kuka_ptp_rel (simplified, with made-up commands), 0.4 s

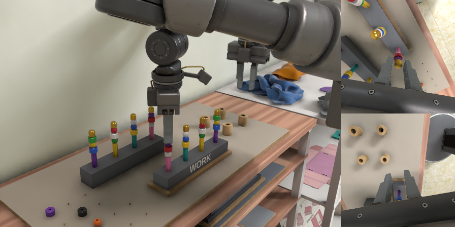R joints 114 0 -103 110 -70 19 100, 417 1 187, 0 0 -100, -98 -18 0, 25. L joints 117 51 -119 127 -75 10 25, 421 341 149, -1 0 -100, -68 74 0, 23. Torso joints 699. Base. Camera -70 906 521, 60 -70 -39, -76 -65 0

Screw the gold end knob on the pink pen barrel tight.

R: PTP_REL {A1 -0.05, A2 -0.04, A3 -0.03, A4 -0.02, A5 0.01, A6 -0.05, A7 0.00}
L: PTP_REL {A1 0.06, A2 0.05, A3 -0.15, A4 0.38, A5 0.21, A6 -0.54, A7 46.58}
